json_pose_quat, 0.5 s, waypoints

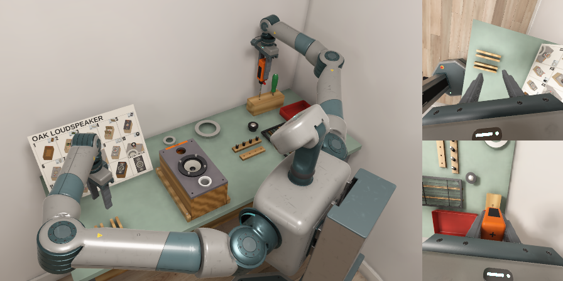R 597 -681 1023, 1 0 -100, 92 -40 0, 42. L 600 303 988, 0 0 -100, 100 5 0, 56. Base. Camera -169 681 1990, 46 -58 -68, -77 -64 2
{"right": {"position": [0.597, -0.681, 1.023], "rotation": [0.001, 0.836, 0.549, 0.003], "gripper": 0.042}, "left": {"position": [0.600, 0.303, 0.988], "rotation": [0.001, 0.689, 0.725, 0.001], "gripper": 0.056}, "base": [0.000, 0.000, 0.000]}

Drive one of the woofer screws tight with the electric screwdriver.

{"right": {"position": [0.573, -0.496, 1.082], "rotation": [0.001, 0.835, 0.551, 0.001], "gripper": 0.032}}
